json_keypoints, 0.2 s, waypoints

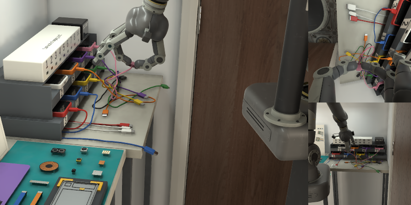R 314 440 987, 23 25 -94, 16 94 30, 8, tips 0 -18 159, 30 94 176, 0 14 160, -30 95 177. Base. Camera -944 607 1415, 90 -17 -39, -17 -99 4
{"arm": {"points": [286.5, 409.8, 1099.5, 312.1, 427.1, 982.7, 316.7, 453.5, 991.0], "thumb": [0.0, -17.6, 158.6], "index": [30.3, 94.1, 176.2], "middle": [0.0, 13.8, 160.5], "ring": [-30.3, 94.9, 176.7]}, "base": [0.0, 0.0, 0.000]}

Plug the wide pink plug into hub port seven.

{"arm": {"points": [310.1, 415.6, 1108.9, 332.2, 441.2, 993.4, 330.9, 460.3, 999.1], "thumb": [0.0, -3.1, 149.1], "middle": [0.0, -9.2, 144.5]}, "base": [0.0, 0.2, 0.000]}
